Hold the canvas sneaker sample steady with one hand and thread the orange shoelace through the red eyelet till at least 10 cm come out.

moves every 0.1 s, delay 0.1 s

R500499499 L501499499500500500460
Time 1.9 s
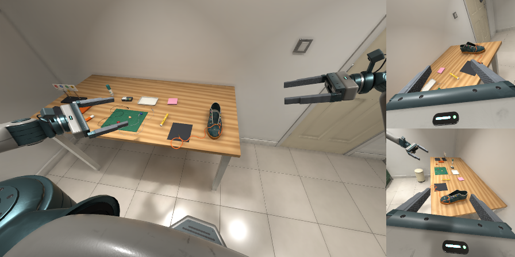C549 R592575364417542538544505590128e643593267 L419595359570526566557534425128e335547243

L510495513498497500460
L524488534495492499460
L539487550492488499460
R501500499 L549492554489487500460e506496585
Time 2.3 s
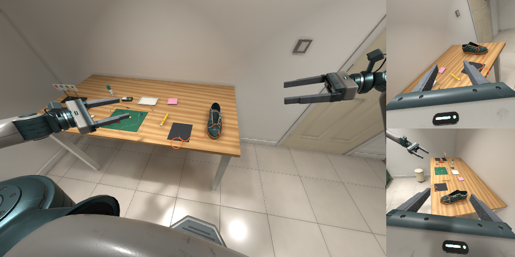C549 R592575364418542538544505590128e643593267 L425592368566529569562531428053e336546255

L554502547488487500460e511506587
R501499498 L555513536486487501469
L553522525486488502500
L550528518486488503500
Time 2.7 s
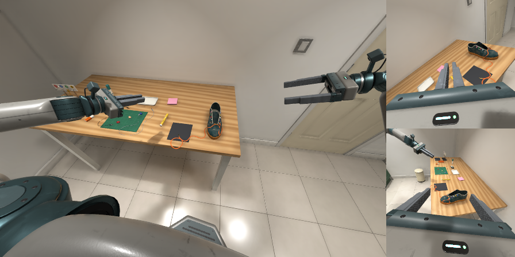C549 R592575364417542538544505590128e643593266 L443595382555540573572521434012e339550282

L544533512486488502500
L538537507488487502500
L530540503489486501500e531537554
L523541498491484500500
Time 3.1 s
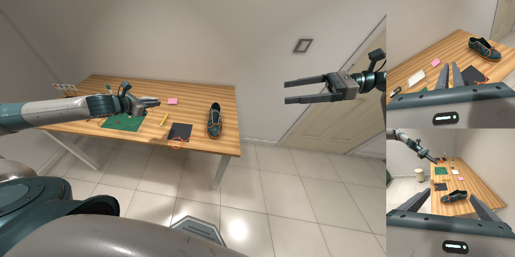C549 R592575363418542538544505590128e643593266 L457607386544552573581513442012e349564304

L515541495492483498500
L509541490494482497500
L505538487495481497500
L503535483497481497500
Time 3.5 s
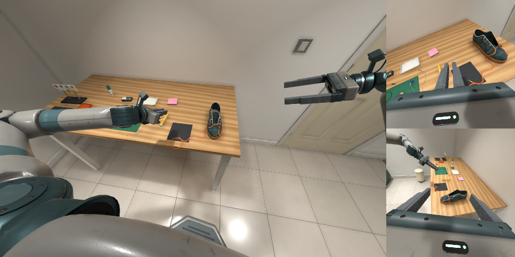C549 R592575363418542538544505590128e643593266 L461622384530557576591507459012e357576314

L504532481498482496500
L505529480499482496500
L509525480500483496500
L512522481501484496500
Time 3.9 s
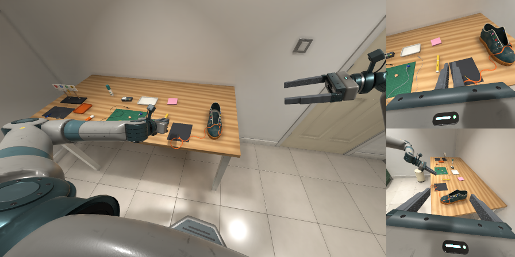C549 R592575363418542538544505590128e643593266 L462632378517558580598502478012e366589319

L515521484501485496500
L517522488501485497500
L518524491501484498500
L519526494501483499500
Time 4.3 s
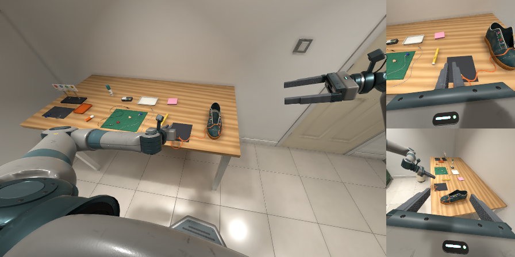C549 R592575363417542538544505590128e643593266 L468640373505557582600498496012e380604323

L519528497502482500500
L519530499502481501500
L518529499503482502500
L516525498503484503500e553536498
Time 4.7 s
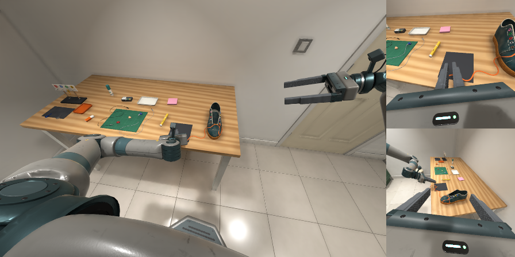C549 R592575363417542538544505590128e643593266 L474650373487555583599498517012e398618325

L516520497504486503500e549549477
L511515497503489502500e539549467
Le524535472
L500503498501497501500
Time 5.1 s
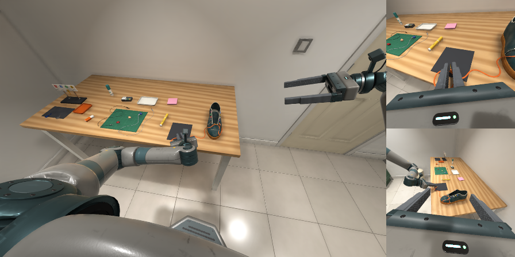C549 R591575363417542538544505590128e643593266 L478655372474552581595500530012e412633317

hold
hold
hold
L499499500
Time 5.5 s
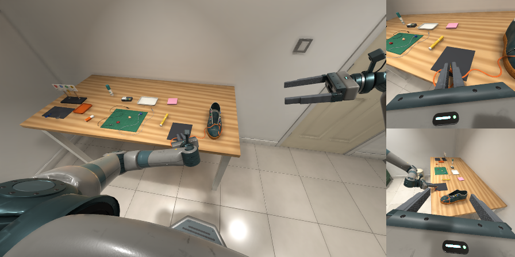C549 R592575363417542538544505590128e643593266 L478656373473551582595500531012e412634316

hold
L498498499
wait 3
L495505507500499499500
L492511513
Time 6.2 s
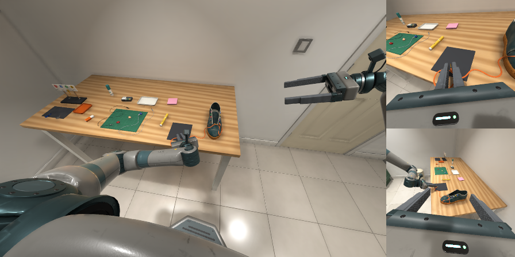C549 R592575363417542538544505590128e643593266 L478656373473551582595500531012e412634316

L491514515
L494513511
L497510506
L498507502500500500500
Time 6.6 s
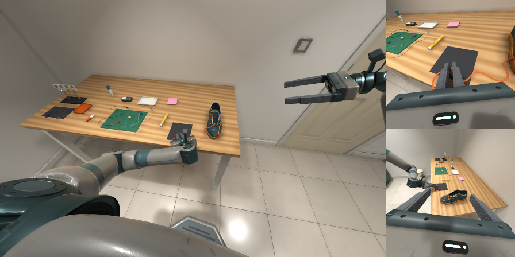C549 R592575363417542538544505590128e643593266 L476660377473552581595500532012e410633316

L499504500
hold
hold
hold
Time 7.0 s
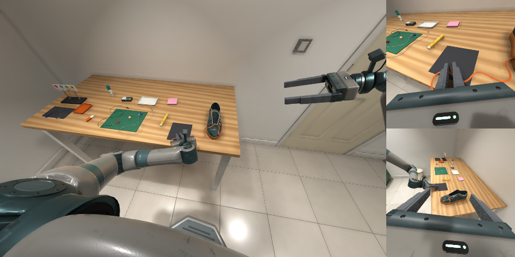C549 R592575364417542538544505590128e643593266 L476661378473551582595500532012e410634316

L499503499499500500488
hold
hold
hold
hold
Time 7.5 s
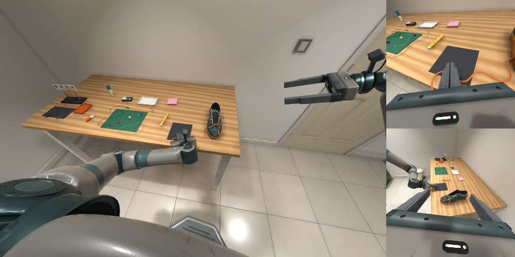C549 R592575364417542538544505590128e643593267 L476661378472551582595500532001e410634316

hold
Re503495498
Re510486493
Re516477488
Re518472487
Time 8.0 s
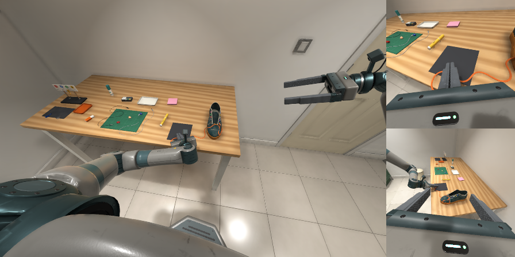C549 R591575364417542538544505590128e645589264 L476661378472551582595500532001e410634316

Re517472486
Re516470487
Re514471488
Re513469489
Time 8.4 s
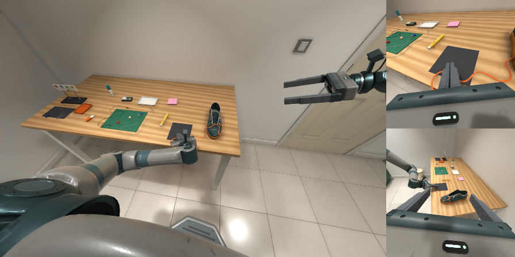C549 R591575364417542538544505590128e651579260 L476661378472551582595500532001e410634316

Re511470491
Re509471493
Re508470493
Re507470494
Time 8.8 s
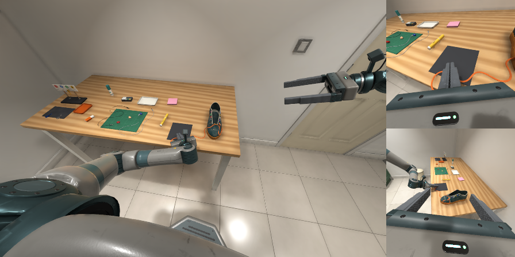C549 R591575364417542538544505590128e655569256 L476661378472551582595500532001e410634316

Re505472497
Re504472497
Re503473497
Re502474499
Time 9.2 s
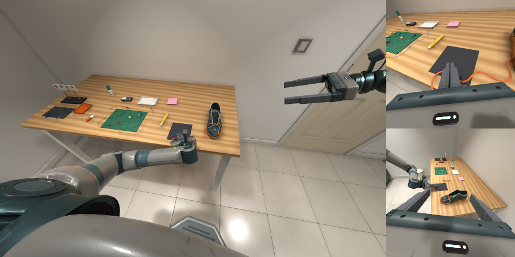C549 R591575364417542538544505590128e657559254 L476661378472551581595500532001e410634316

Re502474499
Re500473500 Le500500499
Re499473501
Re499474501 Le500501500
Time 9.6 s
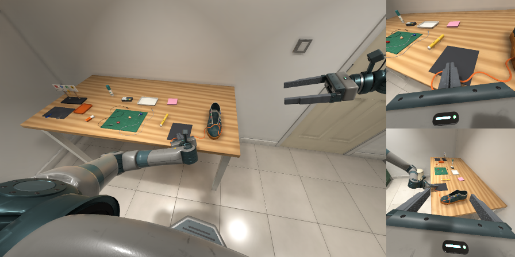C549 R591575364417541538544505590128e657551253 L476661378472551582595500532001e410634316

Re498475501
Re497473502
Re496473503
Re495473504
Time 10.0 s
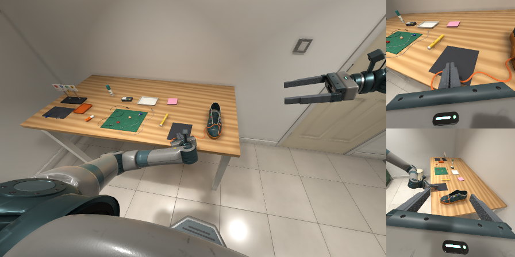C549 R591575364417541538544505590128e656542253 L476661378472551582595500532001e410634316

Re494473505
Re493473506
Re493475505
Re492474506
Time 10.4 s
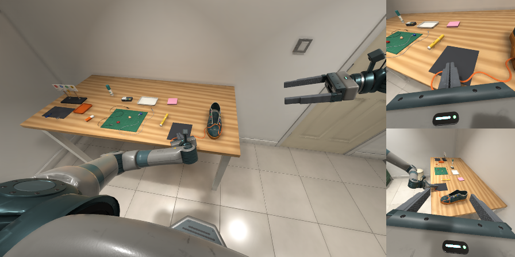C549 R591575364417541538544505590128e655533254 L476661378472551582595500532001e410634316

R497501500500501500490e492476505 L500501501500502500500
R489510502500506499500e495483502 L501492506504511500500
R479521504500511499500e499492497 L504482512508522500500
R472529505499514498500 L506474514511529500500
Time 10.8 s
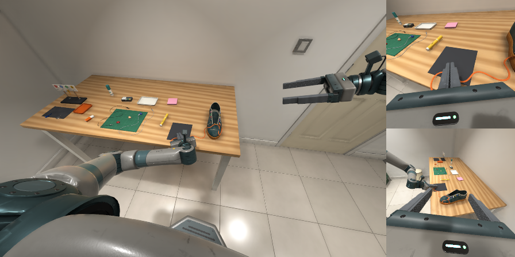C549 R589578364420542542549505587118e653526254 L476659379481548586597499523001e404631316

R469532504499516498500 L509473510512532500500
R469533504499517498500 L513475506513532500500
R470534504499517498500 L516477504513532500500
R470534505499517499500 L519480502512530499500
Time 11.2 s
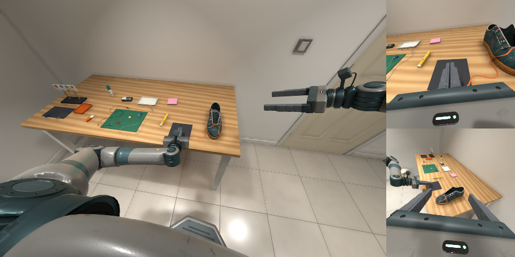C549 R579590366430544556564505577118e654528254 L481651383513535593599499487001e387620316

R470533505500517499500 L521482503512529499500
R470533504500517499500 L522485504512528498500
R471533504500516498500 L522486506512528499500
R471533504499516498500 L522487508512527499500
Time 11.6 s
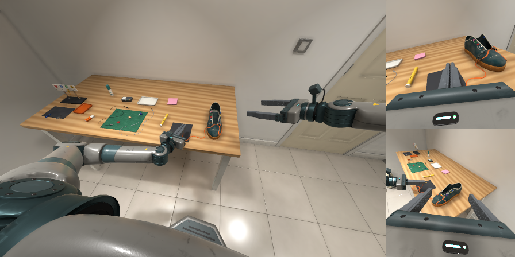C549 R569601368443545568578504563118e652533260 L488645385543522588590502456001e377611315

R471533504499517498500 L521488510512527500500
R471533504499517499500 L521489512511526502500
R471533504500517499500e482533539 L520489513510526504500
R471533503500517499500e477536542 L520488513509526507500
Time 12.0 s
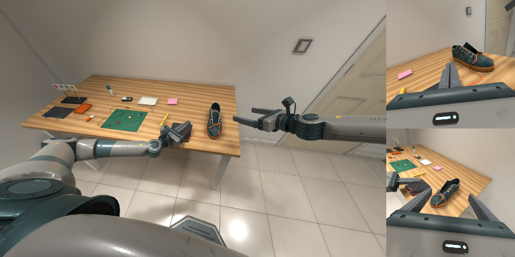C549 R559613370458547578589503546118e647541272 L495642389567512574573510432001e373606315

R472533503500517498500e471537545 L519489513508525509500
R471533502500516498500 L518490512507524511500e504488514
R472533503500517499500 L518491511506522513500e508491515
R472533502500517499500 L518493510505521516500
